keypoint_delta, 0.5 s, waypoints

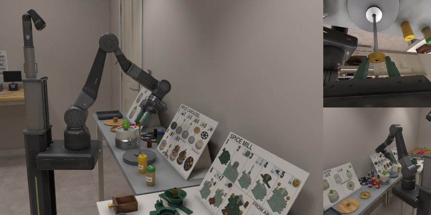R -106 433 1541, -52 75 -42, 63 0 -78, 41. Camera 641, 0 22 97, 100 -2 0

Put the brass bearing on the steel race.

R500589500505501492493501508
